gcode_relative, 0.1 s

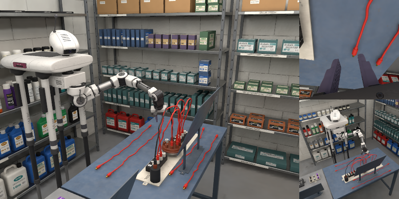R 757 263 132, -8 34 -94, -91 -40 -7, 32. Base. Camera 1472 -1234 835, -45 84 -31, 88 47 -1

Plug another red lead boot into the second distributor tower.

G91 G1 X-5.0 Y9.2 Z-4.3 A2.8 B1.1 C-2.8 S32.4
